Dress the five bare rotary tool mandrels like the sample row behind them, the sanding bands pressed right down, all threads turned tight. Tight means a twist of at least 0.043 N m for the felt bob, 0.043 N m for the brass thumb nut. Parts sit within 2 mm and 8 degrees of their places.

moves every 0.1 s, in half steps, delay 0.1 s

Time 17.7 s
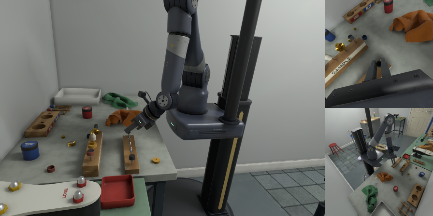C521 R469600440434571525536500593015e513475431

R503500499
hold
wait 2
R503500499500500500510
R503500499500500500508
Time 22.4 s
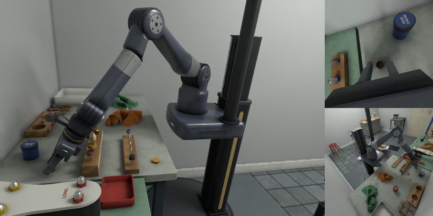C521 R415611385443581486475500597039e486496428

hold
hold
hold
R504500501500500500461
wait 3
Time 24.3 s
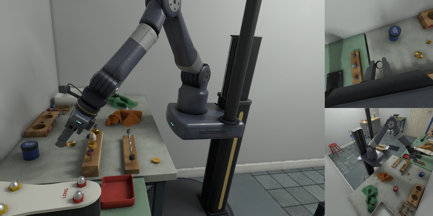C521 R428586387443581486477501597021e499478436

R620486518502494501500
R620498518500492500500
R622502519500492500500
R618506518501490498500
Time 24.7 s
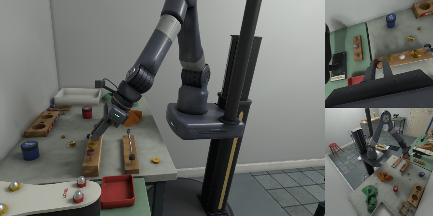C521 R457583392443580483472500596021e517466442

R608510515501490498500
R595514513500492500500
R579516510500492500500
R566524510501492498500
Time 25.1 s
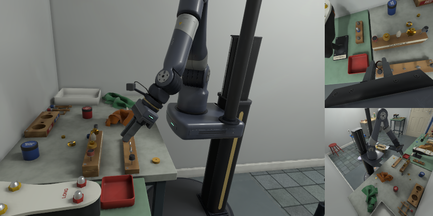C521 R477585395444580479465500594021e526463443

R555530506501492498500
R532532504500494500500
R515526500
R507514498
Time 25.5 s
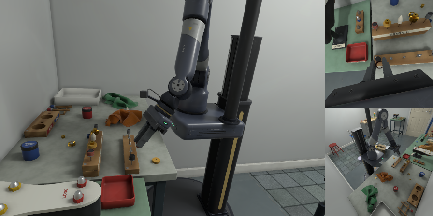C521 R485591397446581477461500592021e528465438

hold
hold
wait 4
R494504494
R485508489
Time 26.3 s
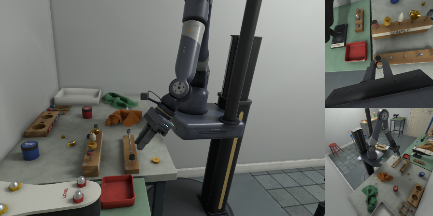C521 R485592396446581477461500592021e527466438

R478512483502502501500
R478514483
R485512487
R492512491
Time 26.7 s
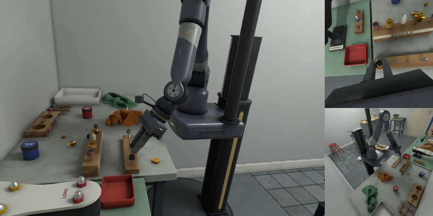C521 R480594393445581478462500593021e524469434

R497512495
R501512498
R503512499
R503510499
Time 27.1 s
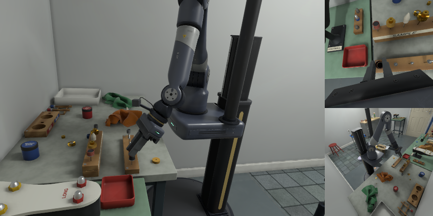C521 R479597393445581478462500593021e523471432

R503506499
hold
hold
R503508499
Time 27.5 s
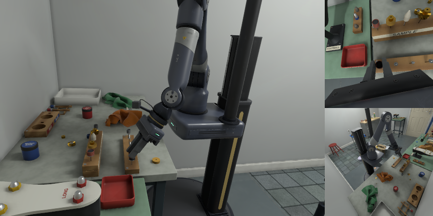C521 R479598393445581478462500593021e522471431

R503512499
R501514498
R501512498
R501512498
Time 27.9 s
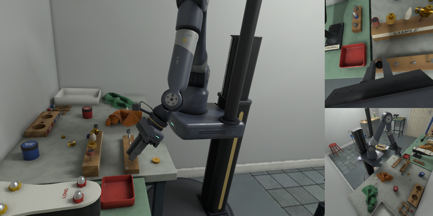C521 R479600393445580478462500593021e522472429

R501516498
hold
R501516498
hold
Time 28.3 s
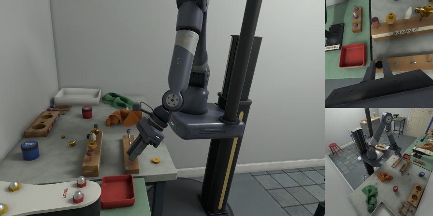C521 R479600393445580478462500593021e522473429

R501514498
hold
R501508498
R501504498
R501500498
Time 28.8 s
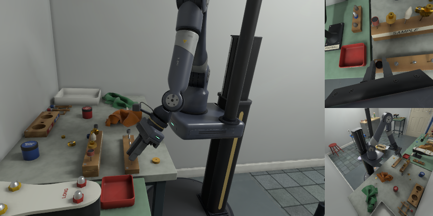C521 R479600393445581478462500593021e522473429

R501498498
hold
hold
R503500499
hold
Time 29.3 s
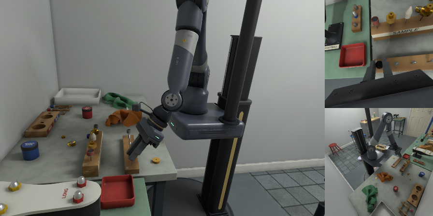C521 R479600393445581478462500593021e522473429

hold
hold
R503500499500500500510
R503500499500500500508
hold
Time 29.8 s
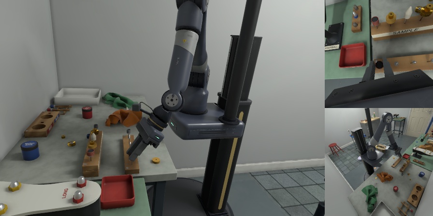C521 R479600393445581478462500593030e522473429

hold
hold
hold
R501486498
R503468499
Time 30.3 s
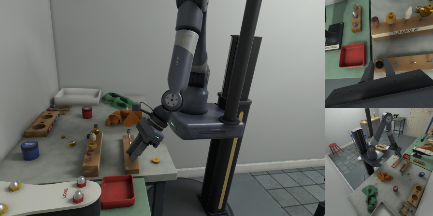C521 R479599393445581478462500593029e522472430

R510448503499504502500
R520436508499508502516
R551440524501508504500
R582456538500508506500
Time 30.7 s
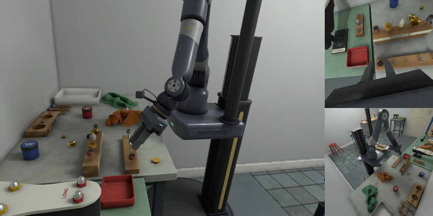C521 R484587396443580480466500594038e530463441

R597480547498508506500
R593504545498506506500
R572528537498506506500
R550546528499508504500
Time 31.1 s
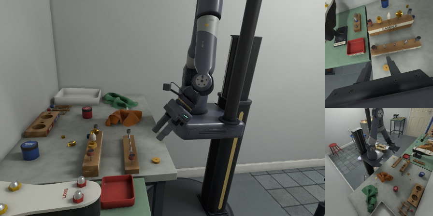C521 R503586405438577482471500596045e541462443

R521558515499512502500
R502560507499516502500
R493550502499514502500
R494532500499508502500
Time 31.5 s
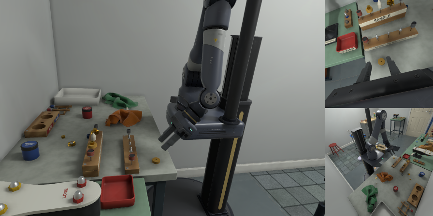C521 R505598408436575488481500598045e544471428

R496516499
R501506498
hold
R503500499
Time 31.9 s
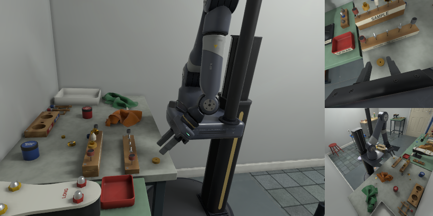C521 R504600408435575488482500598045e543473426

hold
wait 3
R499510497
R493520496
R487530494
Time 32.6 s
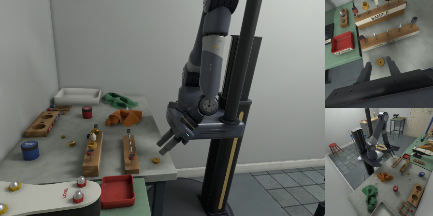C521 R503602408435575488482500598045e542474424

R485536493
R489536496
R494530498
R499522497
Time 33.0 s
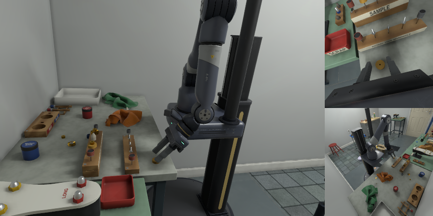C521 R500609407435575489482500598045e540481417

R501518498
R501510498
hold
hold
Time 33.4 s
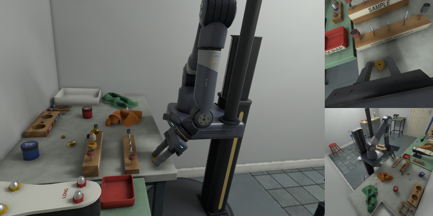C521 R500612407435575488482500598045e539483415

R503500499500500500477
hold
hold
hold
hold
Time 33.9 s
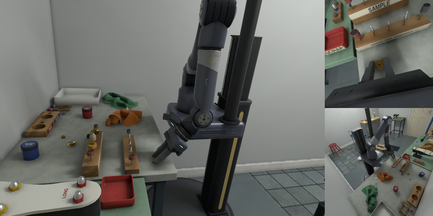C521 R500612407435575488482500598026e539483415

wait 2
R503488499
R503470499
R501446498500498500500
R495428496502494501500
